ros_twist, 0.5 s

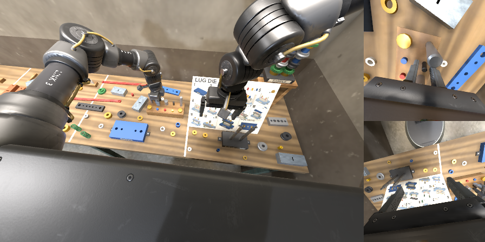R 375 -96 298, 0 0 -100, 0 100 0, 110. L 586 211 58, 0 0 -100, 100 -1 0, 29. Base. Camera 115 8 698, 48 6 -88, 12 -99 0

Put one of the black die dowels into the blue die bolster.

right_twist: {linear: {x: 0.000, y: 0.000, z: 0.000}, angular: {x: 0.00, y: 0.00, z: 0.00}}
right_gripper: {position: 0.110}
left_twist: {linear: {x: 0.000, y: 0.000, z: 0.001}, angular: {x: 0.00, y: 0.00, z: 0.00}}
left_gripper: {position: 0.001}
cmd_vel: {linear: {x: 0.000, y: 0.000}, angular: {z: 0.000}}
